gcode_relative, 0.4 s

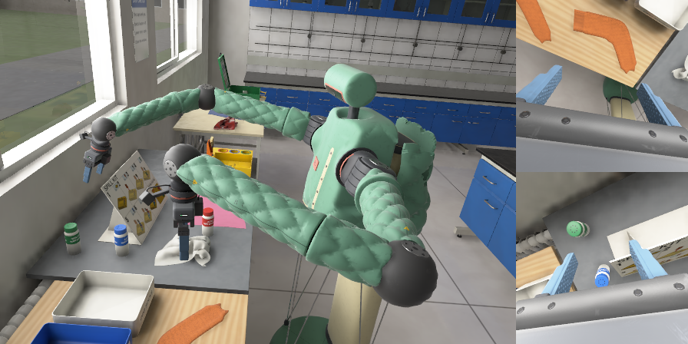R 1025 -183 321, 31 -12 -95, -37 -93 -1, 76. L 675 443 435, 0 0 -100, 0 -100 0, 110. Base. Camera 673 1207 978, -20 -89 -42, -98 19 8

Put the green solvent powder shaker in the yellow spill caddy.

T1 G91 G1 X28.7 Y36.5 Z-50.8 A0.6 B2.1 C-0.7 S76.0
